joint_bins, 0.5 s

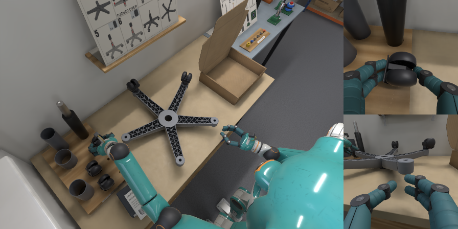R joints -10 29 -30 132 114 26 -16, 380 -155 52, 97 22 -8, 22 -98 1, 13, tips 0 -16 146, 12 15 147, -12 14 146. L joints 63 29 -6 63 17 -60 105, 771 312 61, 73 6 -68, 7 -100 -1, 45, tips 0 31 145, 12 -32 147, -12 -31 147. Torso joints 436. Base. Camera 311 385 943, 31 -41 -86, -73 -68 6

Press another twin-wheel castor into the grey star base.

128 128 128 128 128 128 128 26 128 128 128 128 128 128 128 128 128 133 133 129 140 136 112 126 56 128 115 120 128 141 122 128 141 122 128 128 128 128
